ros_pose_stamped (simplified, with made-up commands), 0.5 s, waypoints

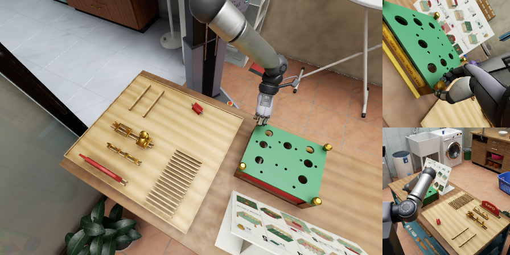R 529 -175 118, -1 2 -100, 68 -73 -2, 19, tips 14 22 104, 21 54 105, 6 52 105, -9 36 47. Base. Camera 725 -581 748, -43 23 -88, 51 86 -3
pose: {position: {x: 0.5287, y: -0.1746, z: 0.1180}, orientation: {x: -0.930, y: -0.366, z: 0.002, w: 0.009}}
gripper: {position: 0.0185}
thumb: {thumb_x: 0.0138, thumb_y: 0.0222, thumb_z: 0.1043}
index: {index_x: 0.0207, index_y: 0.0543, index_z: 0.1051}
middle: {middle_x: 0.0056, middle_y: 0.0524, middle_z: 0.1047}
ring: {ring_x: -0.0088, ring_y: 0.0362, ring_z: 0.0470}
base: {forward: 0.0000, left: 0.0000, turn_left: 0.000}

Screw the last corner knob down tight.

pose: {position: {x: 0.5281, y: -0.1723, z: 0.1185}, orientation: {x: -0.966, y: 0.259, z: 0.004, w: 0.002}}
gripper: {position: 0.0032}
thumb: {thumb_x: 0.0161, thumb_y: 0.0326, thumb_z: 0.1018}
index: {index_x: 0.0195, index_y: 0.0484, index_z: 0.1034}
middle: {middle_x: 0.0054, middle_y: 0.0492, middle_z: 0.1035}
ring: {ring_x: -0.0088, ring_y: 0.0362, ring_z: 0.0469}
base: {forward: 0.0001, left: -0.0001, turn_left: 0.000}
